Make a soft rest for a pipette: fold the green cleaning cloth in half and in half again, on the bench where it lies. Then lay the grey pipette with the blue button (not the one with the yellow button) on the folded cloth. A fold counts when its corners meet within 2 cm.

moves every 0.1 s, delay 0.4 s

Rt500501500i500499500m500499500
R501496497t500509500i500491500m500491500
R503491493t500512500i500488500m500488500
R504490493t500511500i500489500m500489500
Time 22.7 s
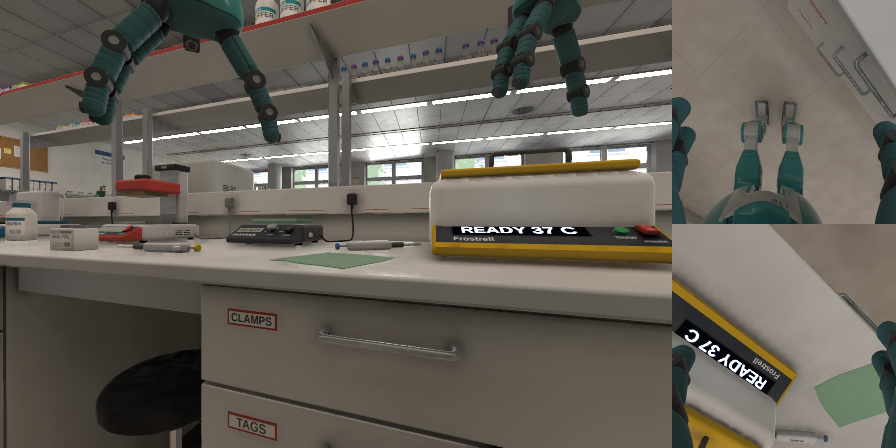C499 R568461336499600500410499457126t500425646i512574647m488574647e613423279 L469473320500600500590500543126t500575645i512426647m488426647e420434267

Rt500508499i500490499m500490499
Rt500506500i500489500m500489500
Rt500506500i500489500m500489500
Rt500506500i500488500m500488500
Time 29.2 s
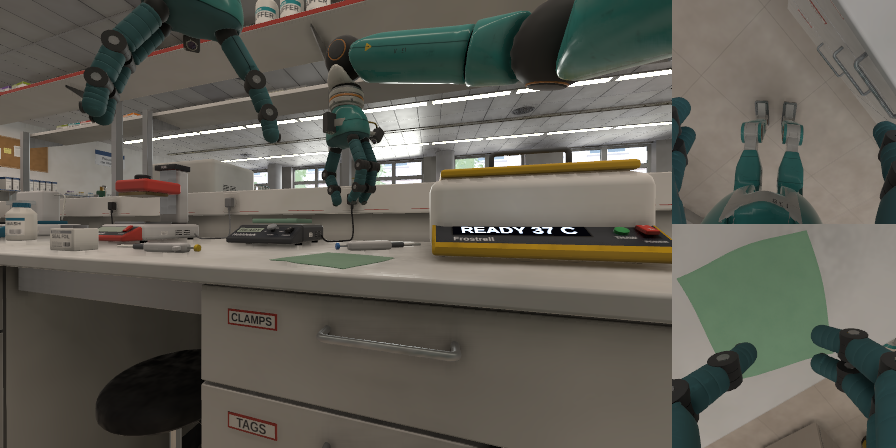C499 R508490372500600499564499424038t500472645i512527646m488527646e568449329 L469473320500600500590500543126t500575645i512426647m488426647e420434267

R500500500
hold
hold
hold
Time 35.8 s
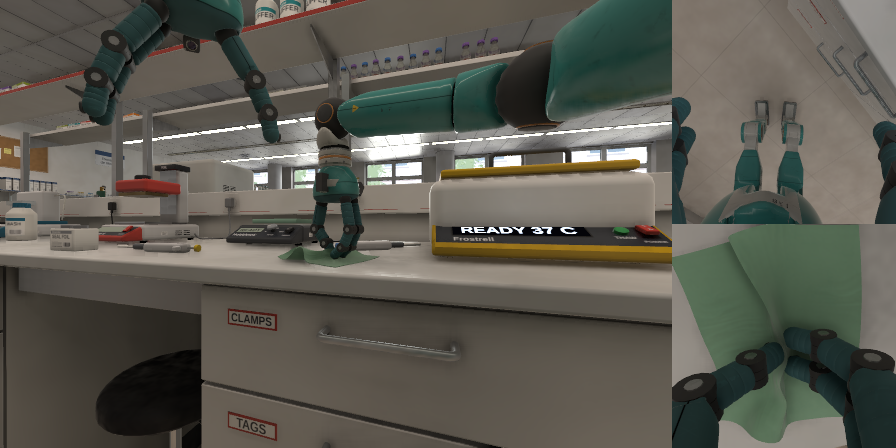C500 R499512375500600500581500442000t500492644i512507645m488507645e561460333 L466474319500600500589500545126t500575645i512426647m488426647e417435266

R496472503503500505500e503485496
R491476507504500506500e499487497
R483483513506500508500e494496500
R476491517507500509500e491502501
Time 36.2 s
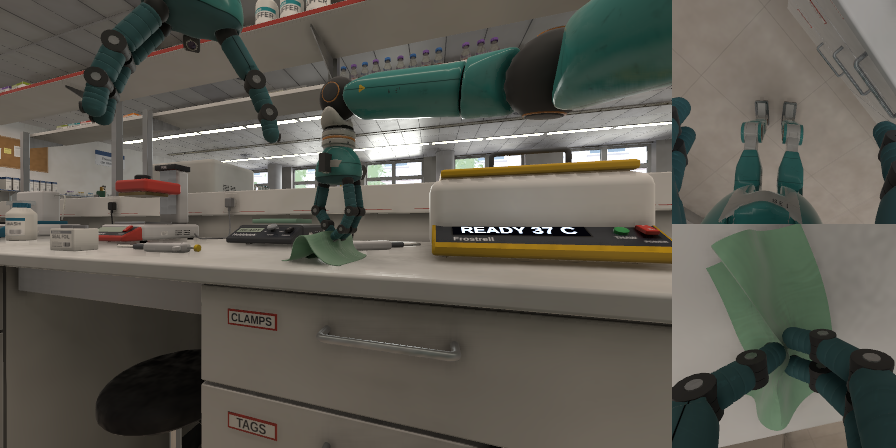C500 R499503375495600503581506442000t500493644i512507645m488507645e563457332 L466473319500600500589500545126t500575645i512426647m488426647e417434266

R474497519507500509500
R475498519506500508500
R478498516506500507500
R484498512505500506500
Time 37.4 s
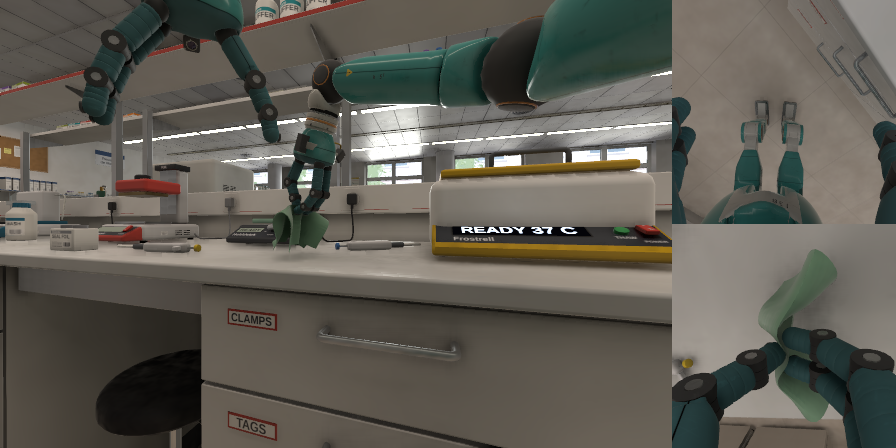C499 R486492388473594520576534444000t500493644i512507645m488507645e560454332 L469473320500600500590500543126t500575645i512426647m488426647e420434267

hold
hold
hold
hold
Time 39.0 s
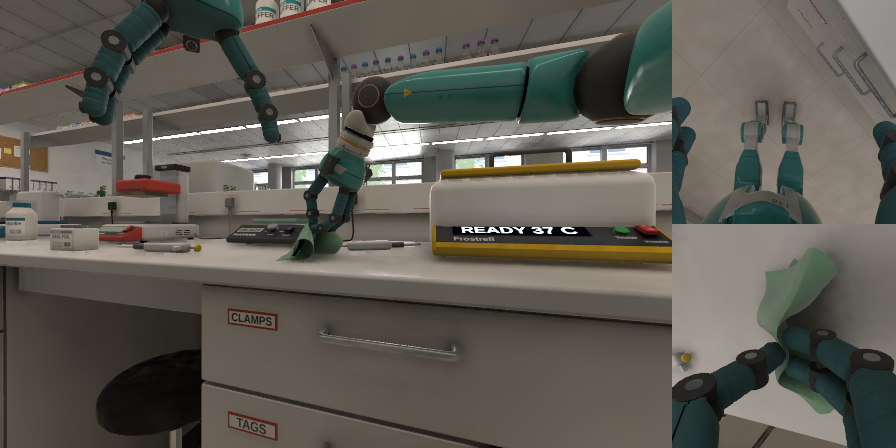C499 R496501381456584532567554450000t500492644i512507645m488507645e585460327 L469473320500600500590500543126t500575645i512426647m488426647e420434267

R516510488502499503500
R513506491
R507502495
hold
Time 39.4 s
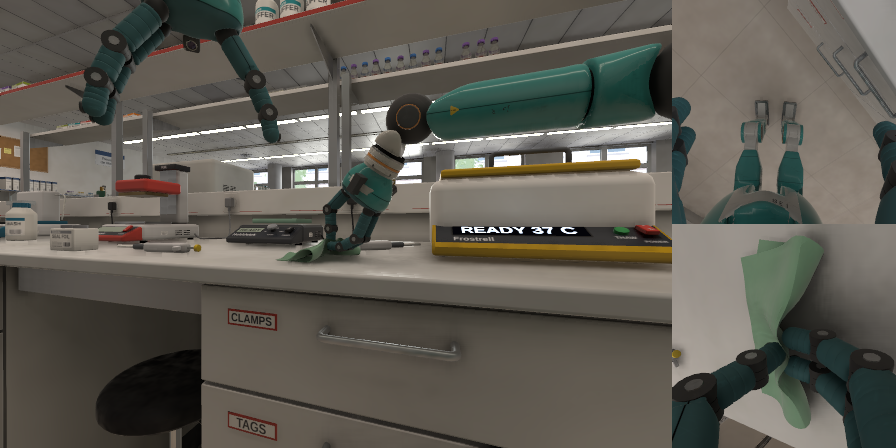C499 R504508375450578538563563454000t500492644i512507645m488507645e599461321 L469473320500600500590500543126t500575645i512426647m488426647e420434267

R500500500
hold
R500500500m500499500
R500499500t500496501i500504501m500504501
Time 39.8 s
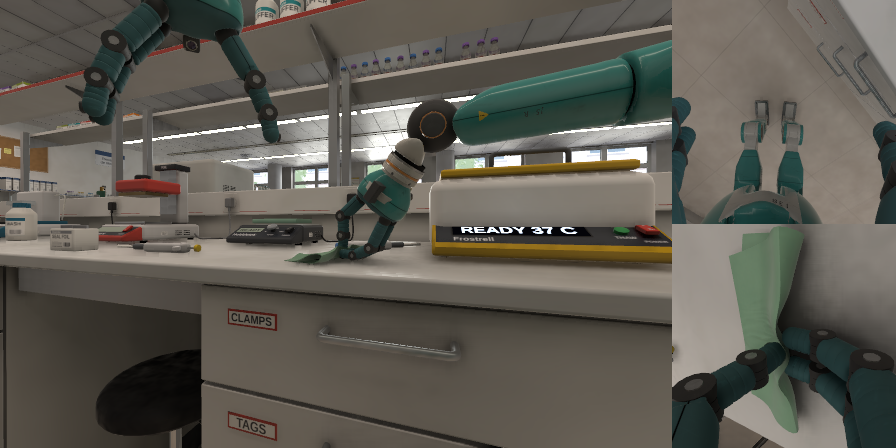C500 R504511372448576538562564456000t500492644i512507645m488507645e602461317 L466474319500600500589500545126t500575645i512426647m488426647e417435266

Rt500486502i500514502m500515502
R500498500t500479502i500521502m500521502
Rt500482501i500518501m500518501
R501500500i500514500m500515500
R502500499i500512500m500513500
R507494496i500511500m500512501
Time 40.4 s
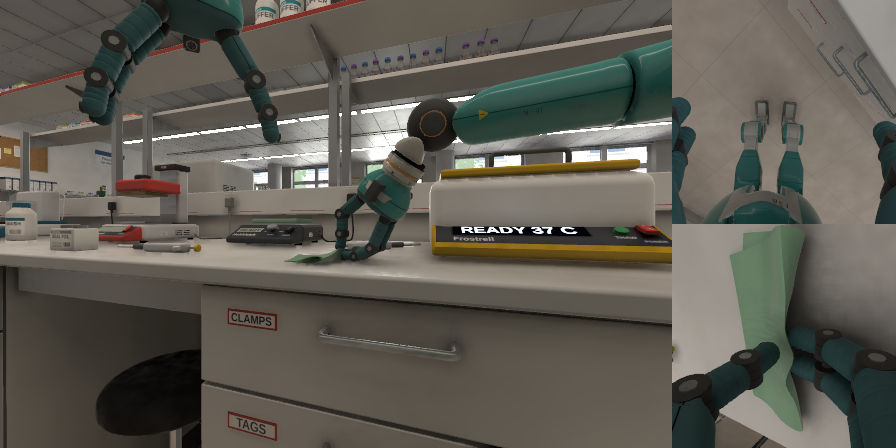C499 R508510372448577538562564455005t500488645i512511646m488511646e606461316 L469473320500600500590500543126t500575645i512426647m488426647e420434267

R511488492i500510500m500510501
R512482491i500503501
R511481492499501500500i500498501m500498500
R505486495496508500500i500496500m500495500
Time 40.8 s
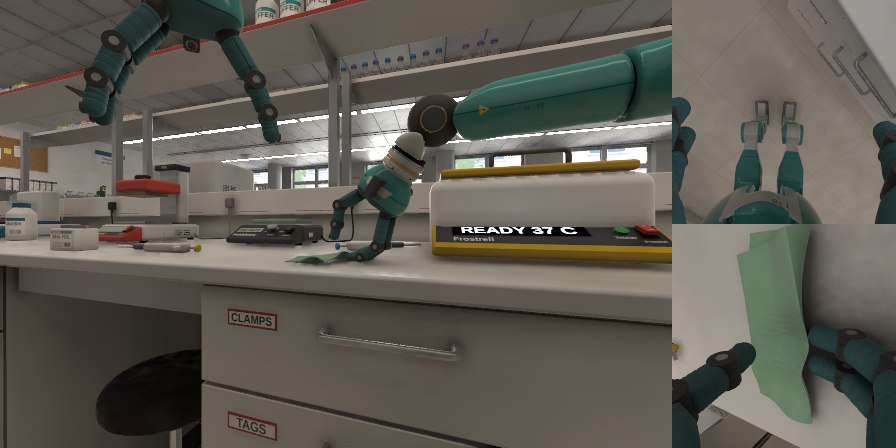C499 R509508372448576538562564455039t500470646i512527646m488527646e606460316 L469473320500600500590500543126t500575645i512426647m488426647e420434267

R499491500492516499500i500496500
R495495503488523499500e481499515
R492496505487527498500e474497519
R491497505486528498500m500499500
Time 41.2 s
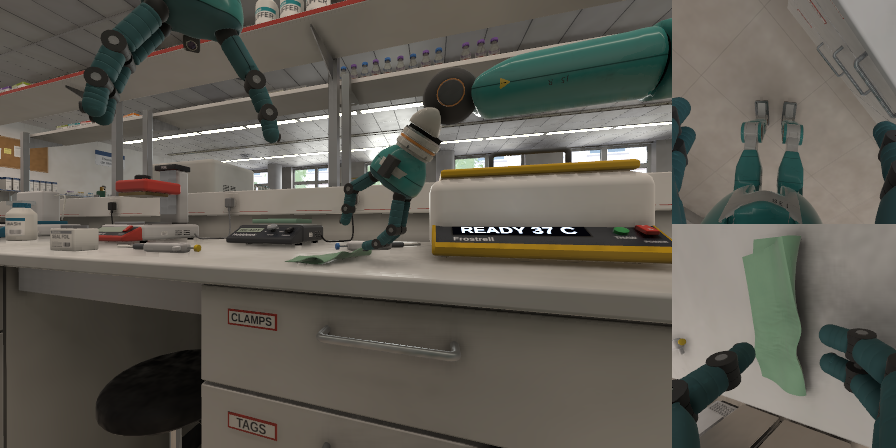C500 R509502368448577538562564455046t500470646i512533647m488534646e606457313 L466474319500600500589500545126t500575645i512426647m488426647e417435266

R490497506486529498500
R490499506485529498500
R490498507486528498500
R490498507486528498500
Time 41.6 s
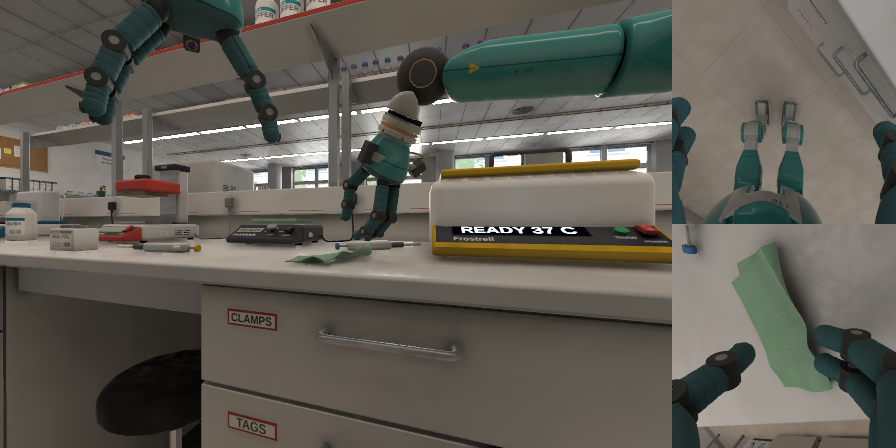C500 R507499369464585539542552425042t500470646i512529647m488530647e599456318 L466473319500600500589500545126t500575645i512426647m488426647e417434266

R490498506486528498500
R491498506486528498500
R491498507486528497500
R491498507486527497500
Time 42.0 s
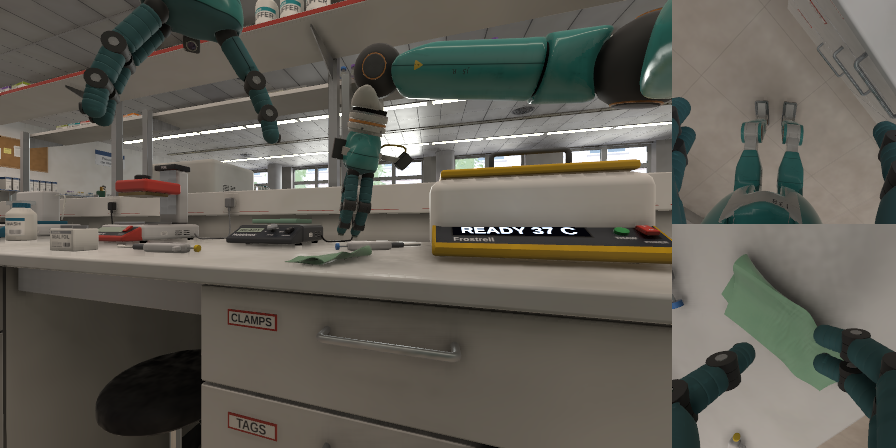C499 R508499372483594530505532405042t500470646i512529647m488529647e588456325 L469473320500600500590500543126t500575645i512426647m488426647e420434267

R491499506487525498500
R494499505490520499500
R496499504494514499500
R498499502497508499500
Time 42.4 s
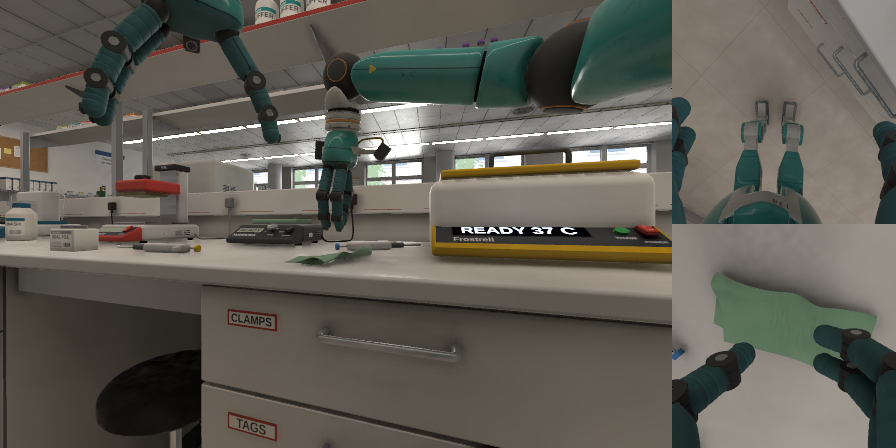C499 R505498375495599516469513406042t500470646i512529647m488529647e572456330 L469473320500600500590500543126t500575645i512426647m488426647e420434267

hold
hold
R498504508500507501500
R496508515500515501500
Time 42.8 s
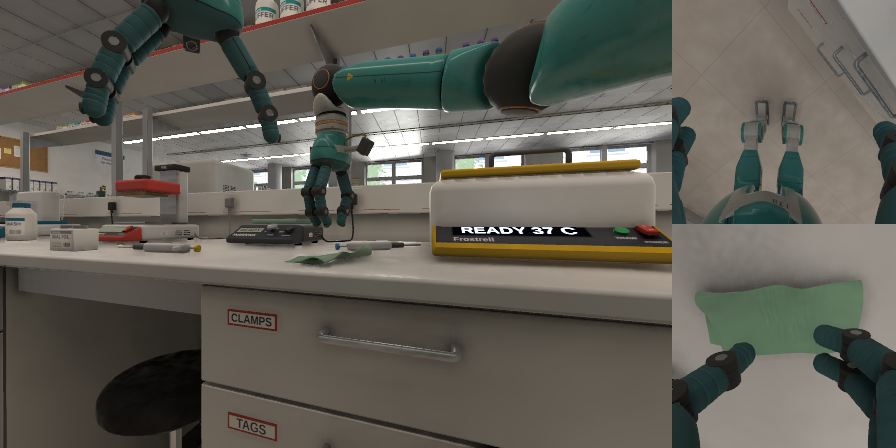C499 R502497377500600500441500419042t500470646i512529647m488529647e560456332 L470473320500600500590500543126t500575645i512426647m488426647e420434267

R494512520500521501500
R493513522499524501500
R493513523499525501500
R493512522500524501500
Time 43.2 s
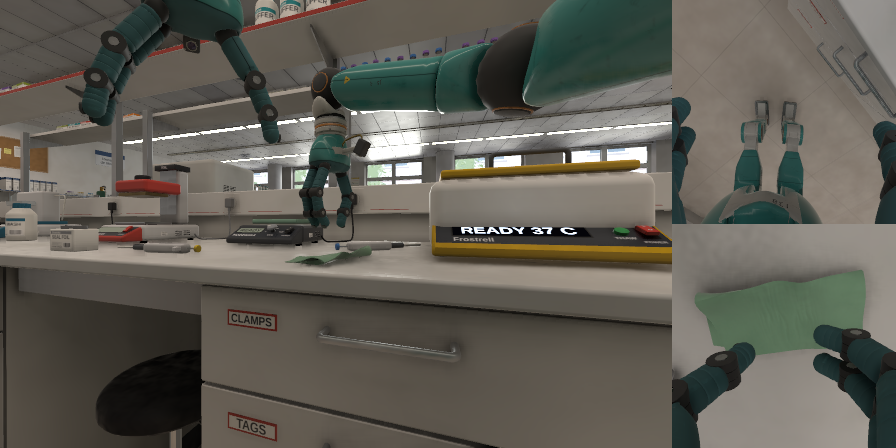C500 R496500380499600499435499424042t500470646i512529647m488529647e554457333 L465474320500600500590500544126t500575645i512426647m488426647e416435267

R494510518500520501500
R496507513500514501500
R498503507501507501500
hold
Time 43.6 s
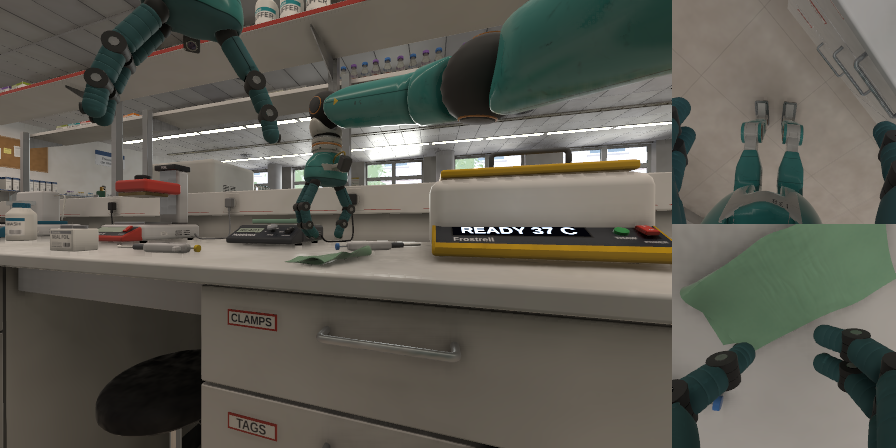C499 R498504389498600498412497452042t500470646i512529647m488529647e547458332 L469473320500600500590500543126t500575645i512426647m488426647e420434267

R500500501500500500500
hold
hold
R500507502
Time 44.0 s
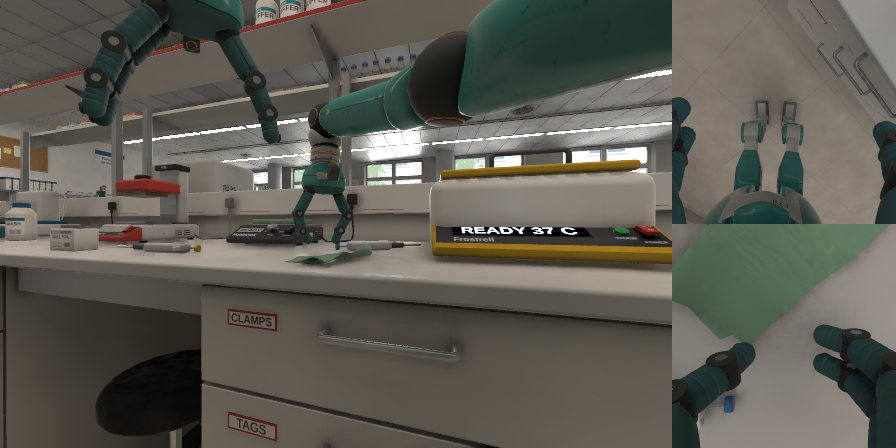C499 R497506393496600499405496468042t500470646i512529647m488529647e537460330 L469473320500600500590500543126t500575645i512426647m488426647e420434267

R500514504
R500514503
R500509501
R502504500
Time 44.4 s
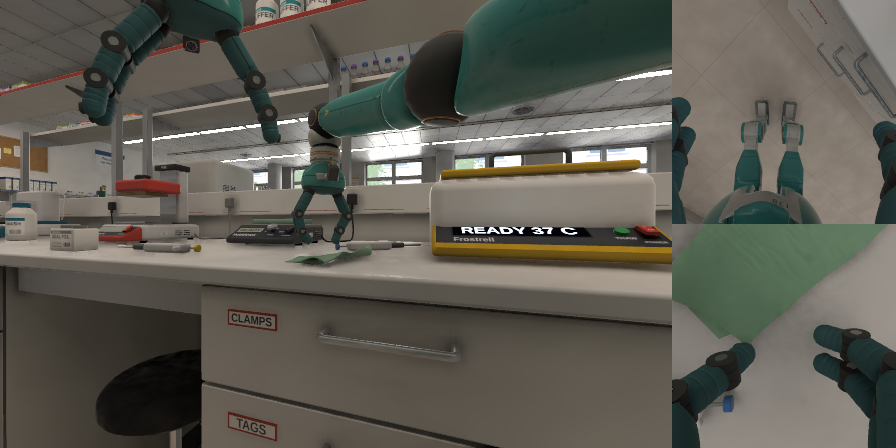C499 R497507393496600499405496468042t500470646i512529647m488529647e536460330 L469473320500600500590500543126t500575645i512426647m488426647e420434267

R503502500
R504502501
R506502501t500499500
R506502501t500498500
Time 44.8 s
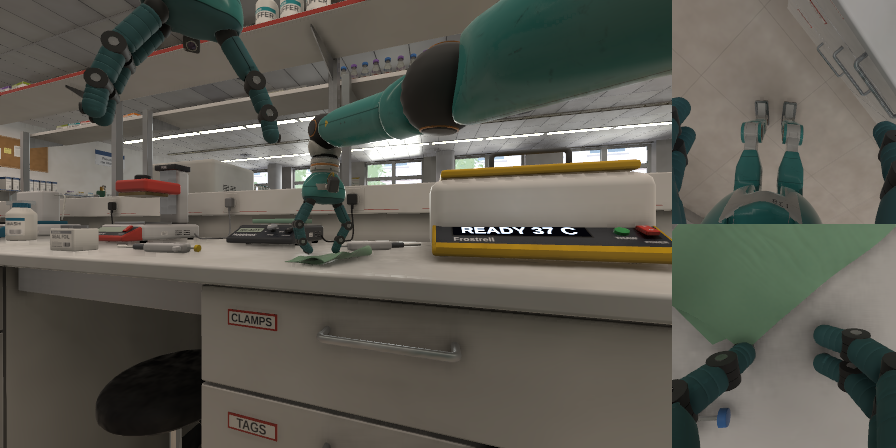C499 R497512394496600499405496468042t500470646i512529647m488529647e535462330 L469473320500600500590500543126t500575645i512426647m488426647e420434267

R506502501
R506501501t500497501
R506501501
Rt500497501
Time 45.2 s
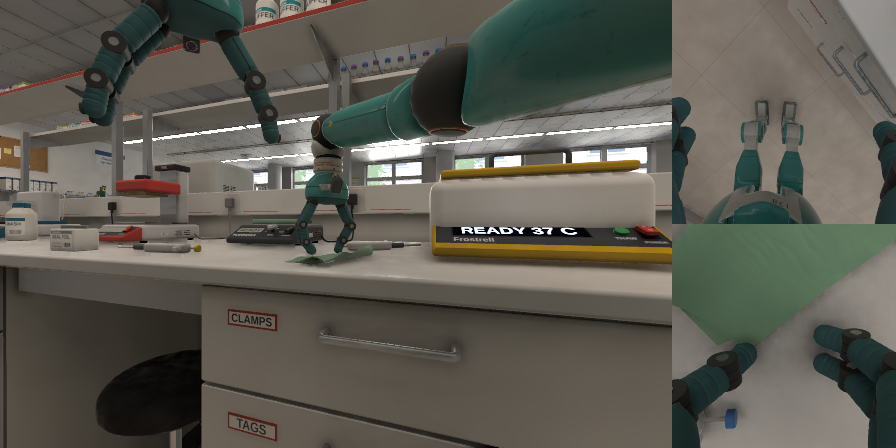C499 R499512395496600499405496468040t500472645i512529647m488529647e538462331 L469473320500600500590500543126t500575645i512426647m488426647e420434267

hold
hold
hold
Re502496499
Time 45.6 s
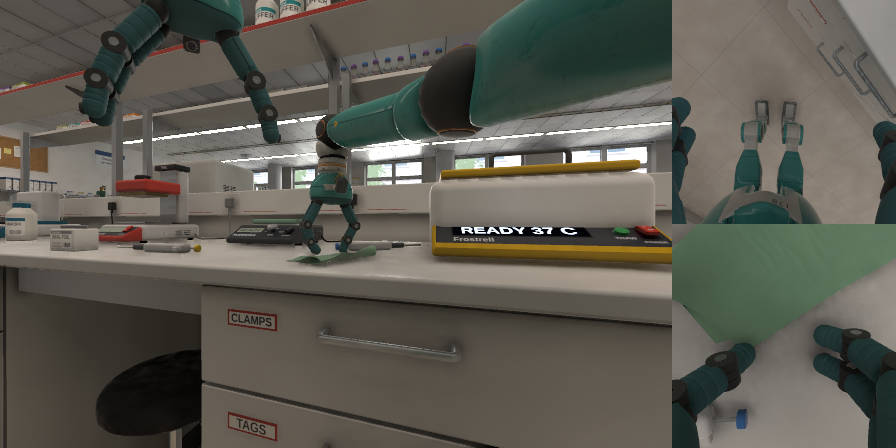C499 R501512395496600499405496468042t500470645i512529647m488529647e541462331 L469473320500600500590500543126t500575645i512426647m488426647e420434267

Re502491498
hold
Re500493498
hold
R500501501e498493497
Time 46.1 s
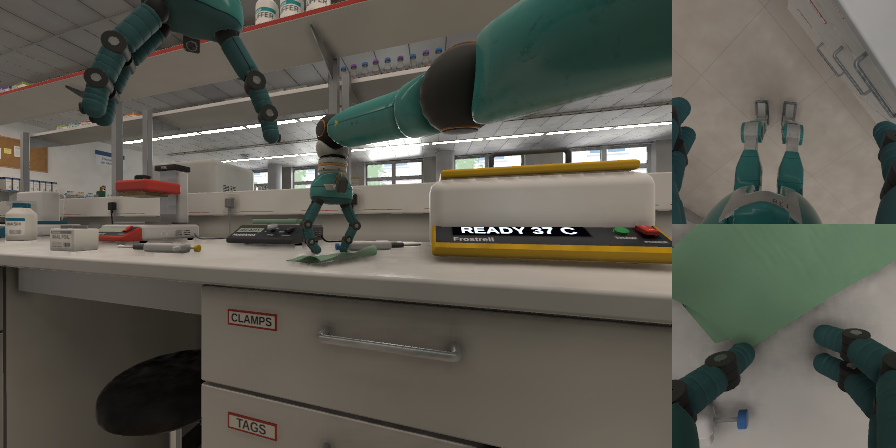C499 R501512395496600499405496468042t500470645i512529647m488529647e541462331 L469473320500600500590500543126t500575645i512426647m488426647e420434267

Re498492498
R499501500e498493498
Re498492498
R500494500
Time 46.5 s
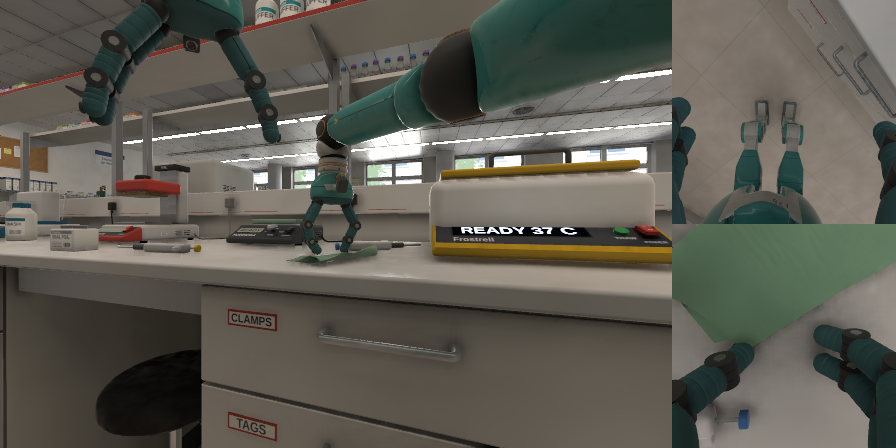C499 R501512395496600499405496468043t500469645i512529647m488529647e541458331 L469473320500600500590500543126t500575645i512426647m488426647e420434267

R500484500t500500501
R503480498500505500500t500501500
R508484494501514500500
R515490491500522499500e533476498
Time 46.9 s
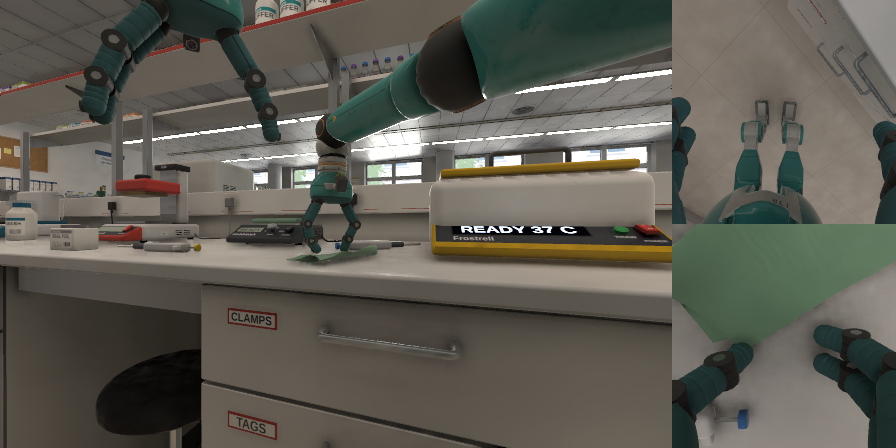C500 R496512394497600499406496467043t500469646i512529647m488529647e536456330 L466473319500600500589500545126t500575645i512426647m488426647e418434266

R520496488500529499500e535476498
R521499487500532499500
R523499486499533499500
R522497486499533499500
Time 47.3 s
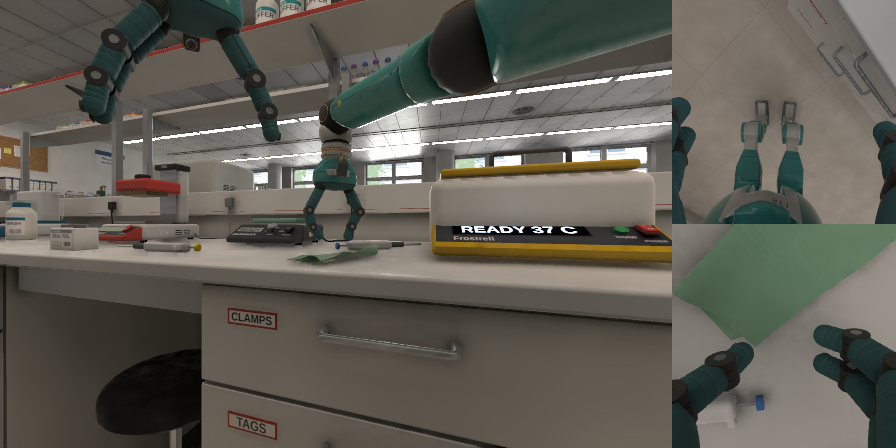C499 R503504393496600500402497482043t500469646i512529647m488529647e543451330 L469473320500600500590500543126t500575645i512426647m488426647e421434267

R522499486500533499500
R519499488500529499500
R514499491499522499500e508484492
R508499495499514499500e499484492
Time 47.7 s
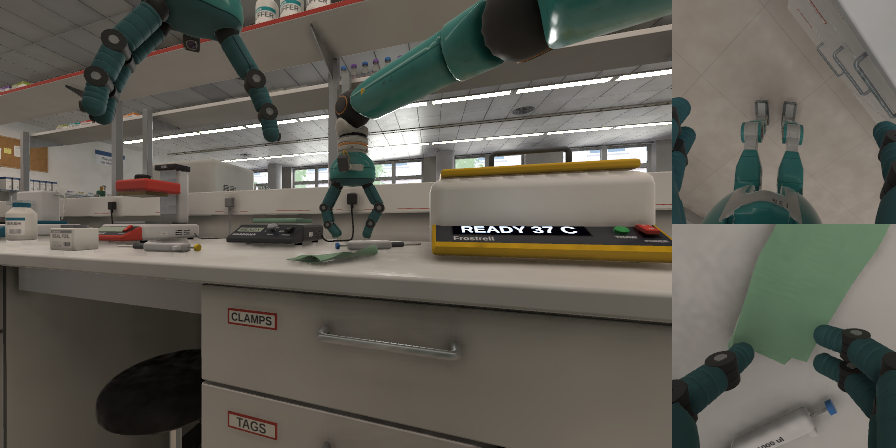C499 R513503387498600500404498529043t500469646i512529647m488529647e558441328 L469473320500600500590500543126t500575645i512426647m488426647e420434267

R503499498e498491495
R501501499500501500500
hold
hold
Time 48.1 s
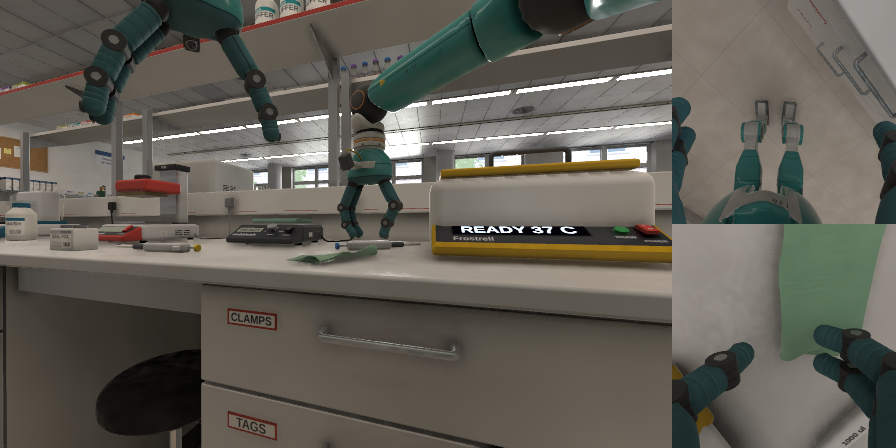C500 R516503382500600500421500561043t500469646i512529647m488529647e563436325 L466473319500600500589500545126t500575645i512426647m488426647e417434266

R500504500
R502511499
R504513499e502500500
R505509498e502497498
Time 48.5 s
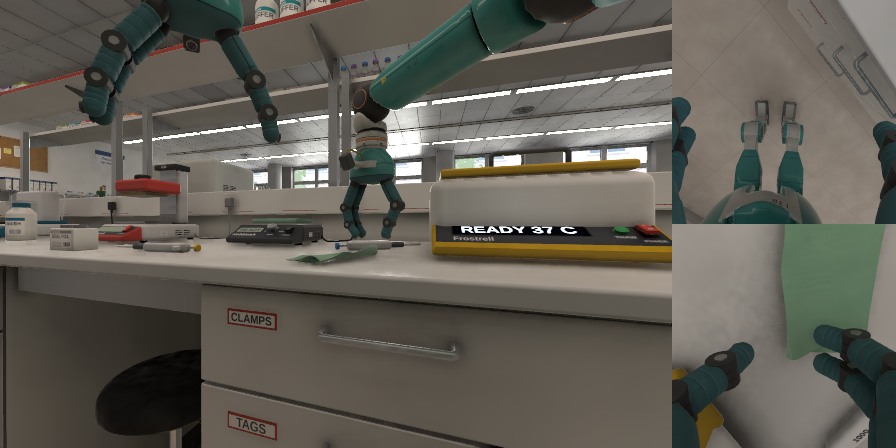C500 R516504382500600500423500564043t500469646i512529647m488529647e563433324 L466474319500600500589500545126t500575645i512426647m488426647e417434266

R504504497e503496497
R505503496e504497498
R505502496e504497498
R505502496e504497498
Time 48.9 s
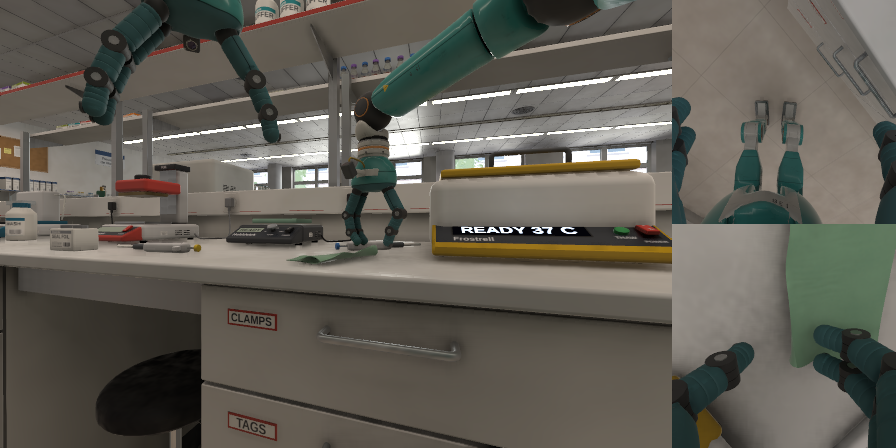C499 R522507382500600500424500565043t500469646i512529647m488529647e567434323 L469473320500600500590500543126t500575645i512426647m488426647e420434267

R505502497e504497498
R505502497e504496497
R505503496
R504502496
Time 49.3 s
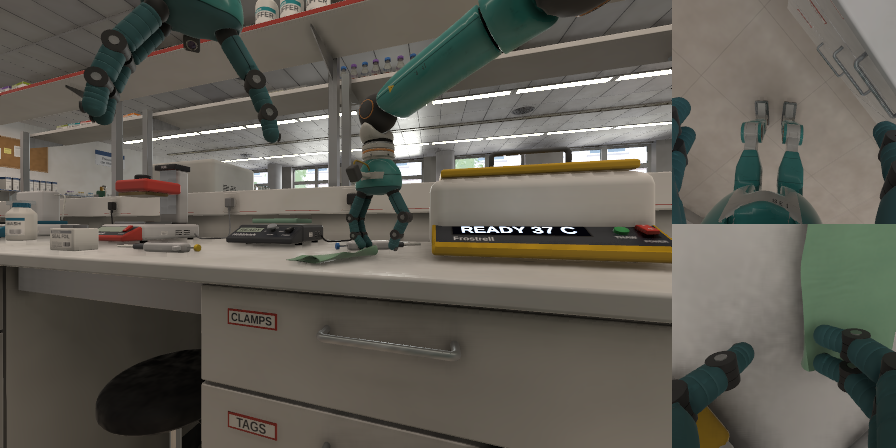C499 R524508380500600500424500565043t500469646i512529647m488529647e569432322 L469473320500600500590500543126t500575645i512426647m488426647e420434267

R505503497
R505504497e502497498
R503503498
hold
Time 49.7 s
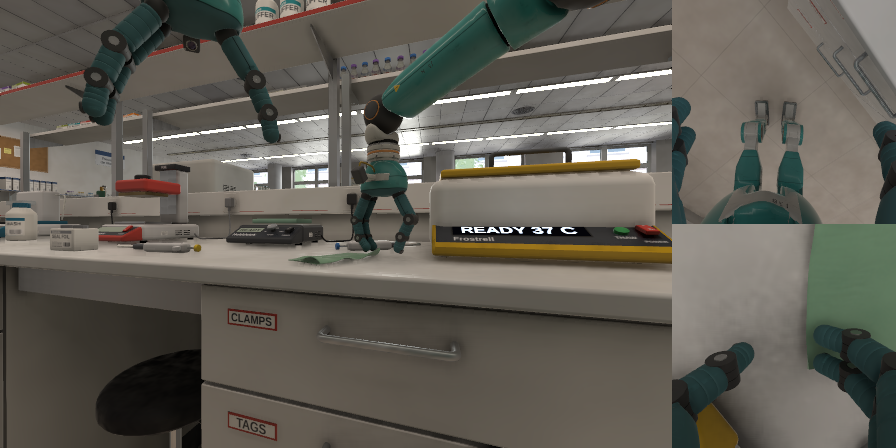C499 R526510378500600500424500565043t500469646i512529647m488529647e570431321 L469473320500600500590500543126t500575645i512426647m488426647e420434267

hold
R501501500
R501500499
R500493499
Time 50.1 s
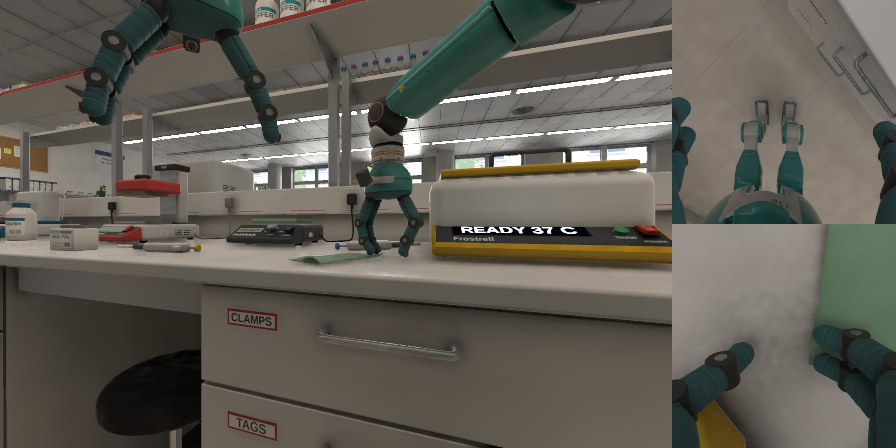C500 R523511377500600500423500564043t500469646i512529647m488529647e568430321 L466474319500600500589500545126t500575645i512426647m488426647e417435266

R499485500500499500500
R496484500500493500500
R492488500500485500500e502505502
R488492499500477500500e504513507
R486494499500471500500e501516510
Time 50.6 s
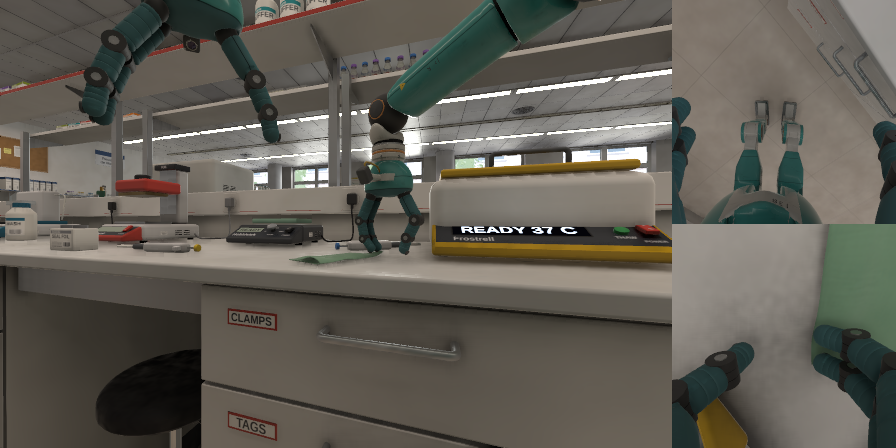C499 R528509377500600500424500565043t500469646i512529647m488529647e572430320 L469473320500600500590500543126t500575645i512426647m488426647e420434267

R484494500500468500500e495510507
R483494500500467500500
R482494499500467500500
R483495499500468500500
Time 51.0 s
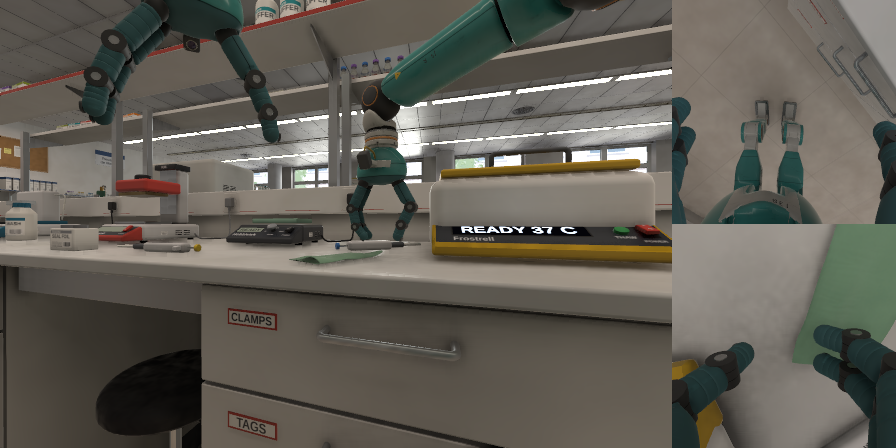C499 R524504377500600500409500542043t500469646i512529647m488529647e573431321 L469473320500600500590500543126t500575645i512426647m488426647e420434267

R483494500500468500500
R483494500500467500500
R483495499500467500500
R483494499500469500500
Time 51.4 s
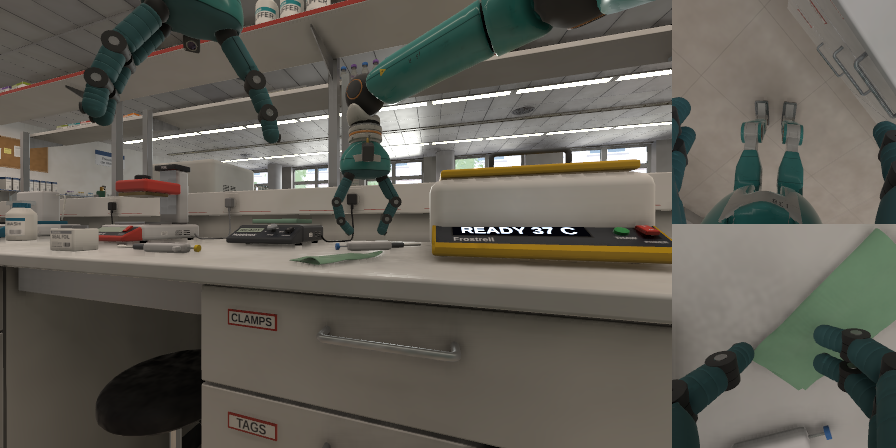C499 R516501377500600500400500494043t500469646i512529647m488529647e570435323 L469473320500600500590500543126t500575645i512426647m488426647e420434267

R486495499500474500500
R490497500500481500500
R495499500500490500500
hold
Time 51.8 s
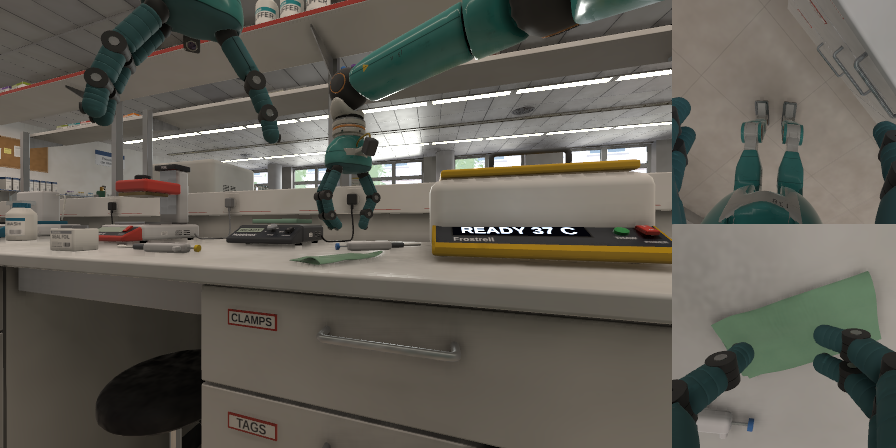C499 R509499377500600500415500448043t500469646i512529647m488529647e564436325 L469473320500600500590500543126t500575645i512426647m488426647e420434267

hold
R500509501
R499519502500501500500
R499524503
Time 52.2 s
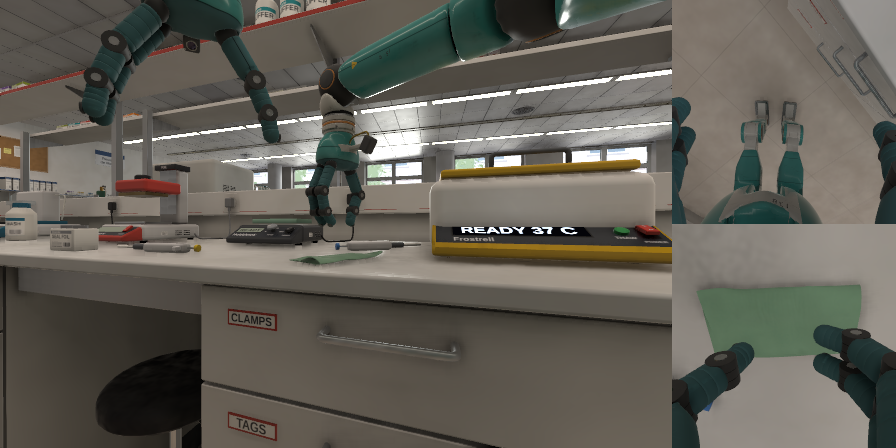C499 R505498376500600500429500430043t500469646i512529647m488529647e561437326 L469473320500600500590500543126t500575645i512426647m488426647e420434267

R498523502500501500500
R499517501
R500511501
R500507501
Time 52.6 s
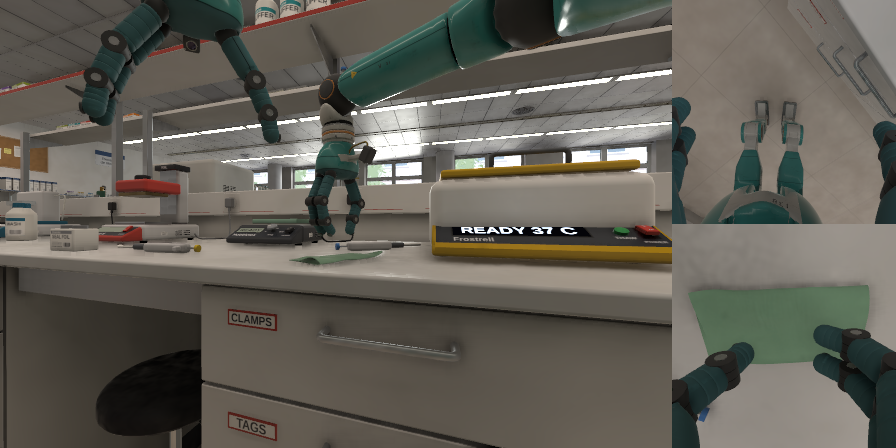C499 R505503377500600500429500430043t500469646i512529647m488529647e561438326 L469473320500600500590500543126t500575645i512426647m488426647e420434267

R500507500
R500506500
R500506500
hold
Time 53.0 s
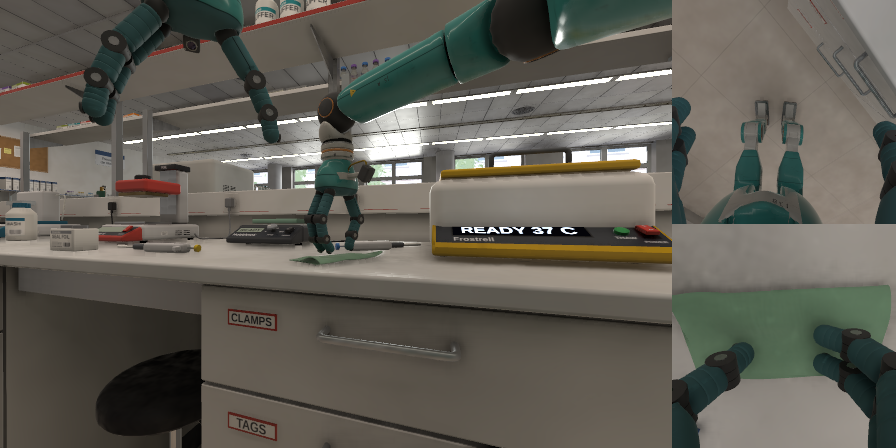C499 R505510378500600500428500431043t500469646i512529647m488529647e560442328 L469473320500600500590500543126t500575645i512426647m488426647e420434267

hold
hold
Rt500501499
R500502500t500506500i500495500m500495500
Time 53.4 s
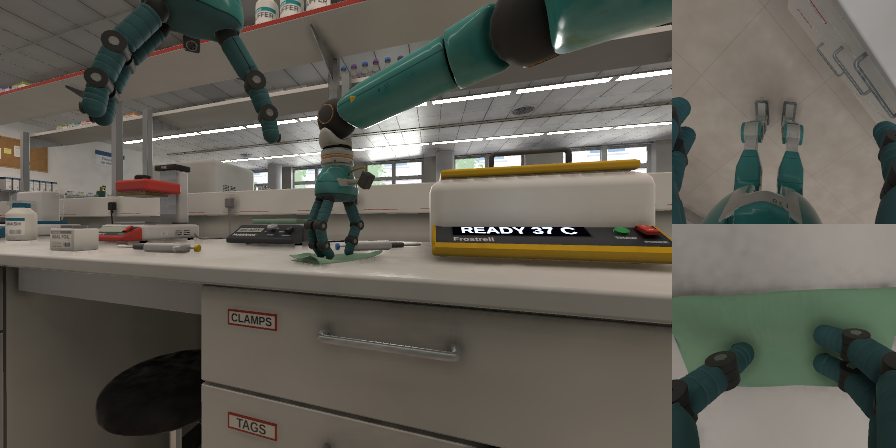C499 R505512377500600500428500430042t500469646i512529647m488529646e560443328 L469473320500600500590500543126t500575645i512426647m488426647e420434267

Rt500505500
Rt500505500i500495500
R501503501t500505500i500495500m500496500
Rt500501500i500499500m500500501
Rt500504499i500497499m500497500
Rt500507498i500495499m500495499
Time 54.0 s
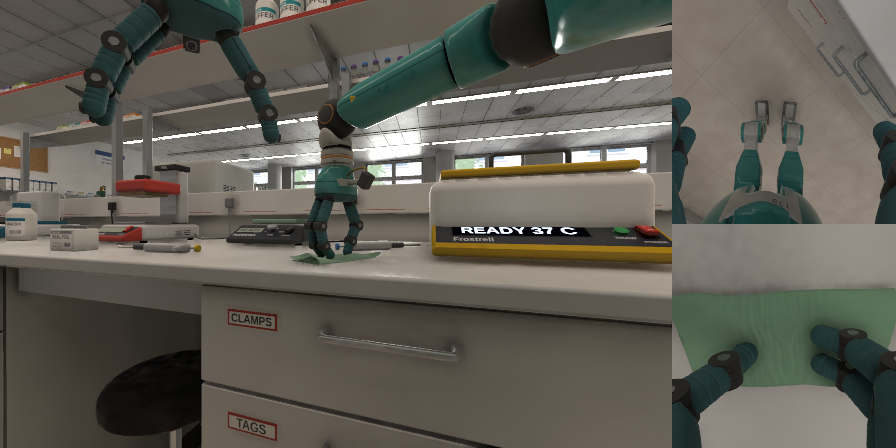C500 R500512377499600500429499429036t500473646i512526647m488526646e557443329 L466474319500600500589500545126t500575645i512426647m488426647e417435266

hold
Ri500496499m500495499
Rt500503499i500497499
Rt500502500i500498500
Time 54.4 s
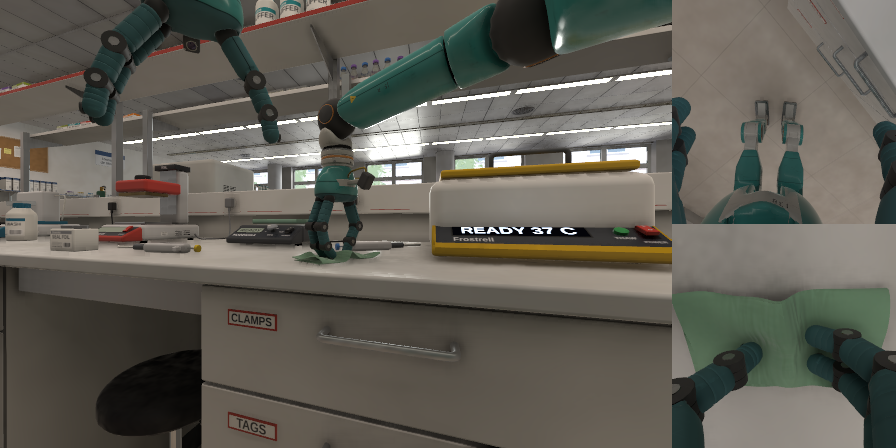C500 R500512377499600500429499429031t500476645i512523646m488524646e556443329 L466474319500600500589500545126t500575645i512426647m488426647e417435266

Rt500501500
Rt500500501i500500501m500499501
Rt500499501m500500501
hold
R500500500
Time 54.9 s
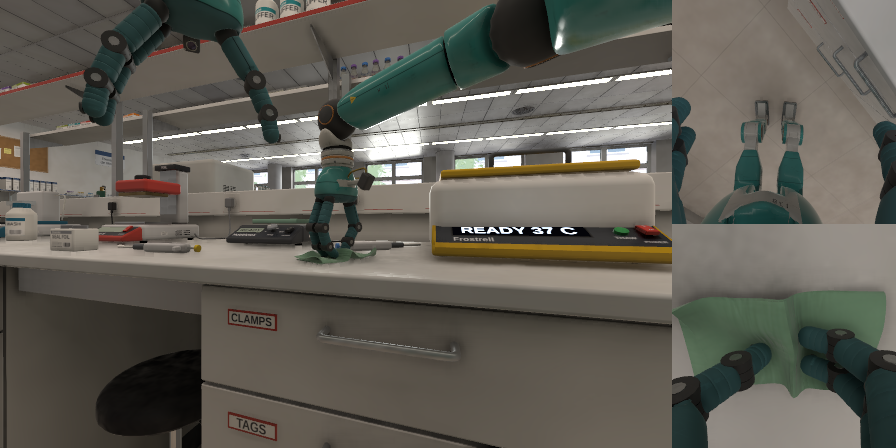C499 R504512378499600500428499430019t500482644i512518645m488519645e560443328 L469473320500600500590500543126t500575645i512426647m488426647e420434267

R500496500t500499501e498495498
R500493500
R500491500t500496501i500503501m500502501
R500493500
R500496500t500497500i500503500
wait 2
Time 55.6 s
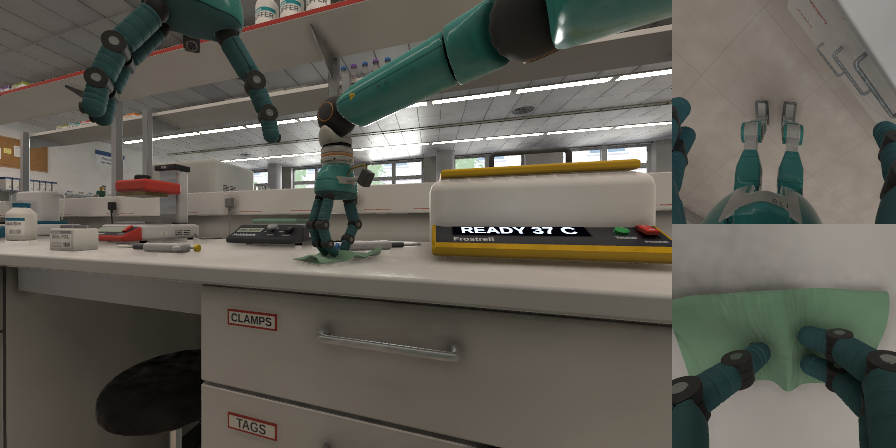C499 R505511377500600500428500431020t500481645i512518646m488519646e560441327 L469473320500600500590500543126t500575645i512426647m488426647e420434267

hold
R500498500t500494500i500507500m500507500
R500496500t500485500i500515500m500515500
Rt500478500i500522500m500522500
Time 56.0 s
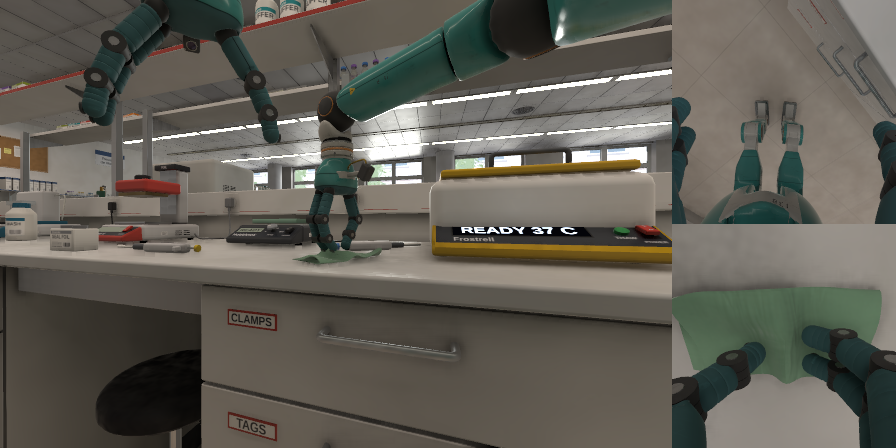C499 R505509377500600500428500431026t500478646i512521646m488521647e560441327 L469473320500600500590500543126t500575645i512426647m488426647e420434267

Rt500483500i500517500
hold
hold
R501502501t500499500i500501500m500501500
R502504502
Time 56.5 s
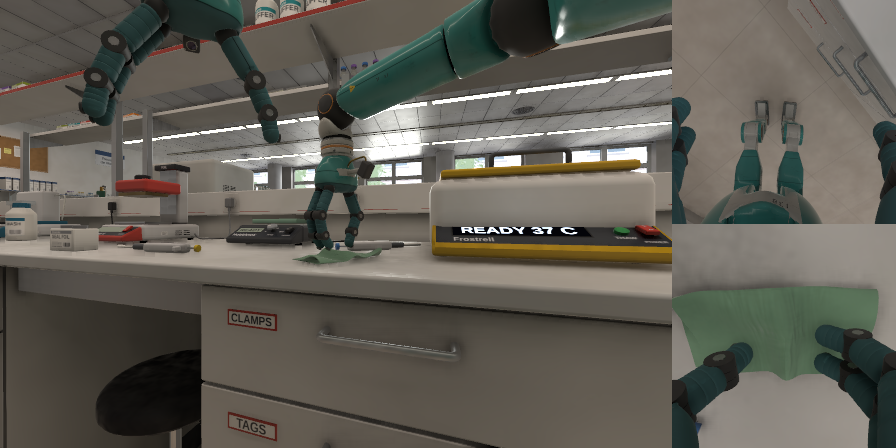C499 R505508377500600500428500431044t500468646i512530647m488530647e560440327 L469473320500600500590500543126t500575645i512426647m488426647e420434267

R502505502
R502505502
R501506501
R500507500
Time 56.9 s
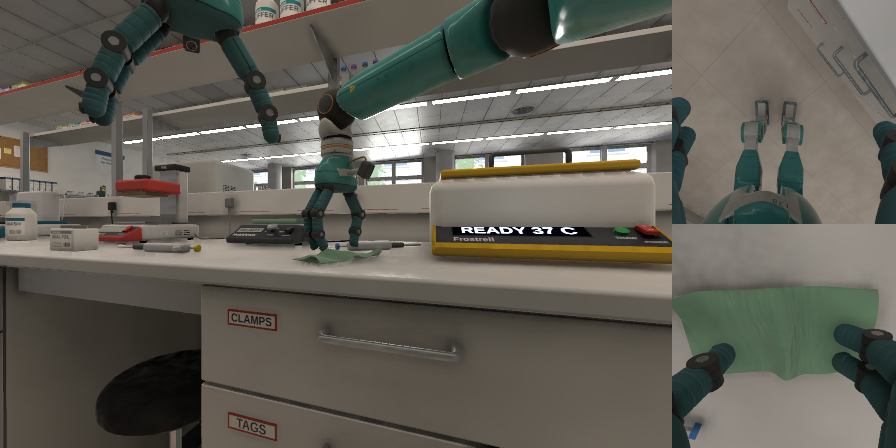C499 R505508377500600500428500431071t500455646i512543647m488544647e560441327 L469473320500600500590500543126t500575645i512426647m488426647e420434267

R500507500
R500506500
hold
R500503500
